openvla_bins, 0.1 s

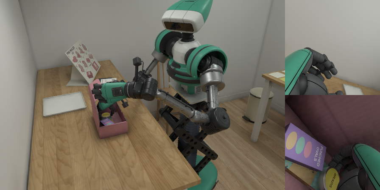R -213 118 1319, -9 67 73, -94 18 -29, 46, tips 15 15 124, 21 75 125, 4 77 125, -13 70 122, -27 72 109. L -160 -39 913, -47 -16 87, 87 -24 43, 32, tips 15 -23 124, 21 -70 125, 4 -70 125, -13 -70 121, -27 -73 109. Base. Camera 1605, -2 -88 -47

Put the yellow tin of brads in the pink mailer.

128 128 128 128 128 128 86 126 119 129 129 131 128 128 132 130 128 128 128 128 128 128 128 128 128 128 128 128 86 128 128 128 128 128 128 128 128 128 128 128 128 128 128 128 128 128 128
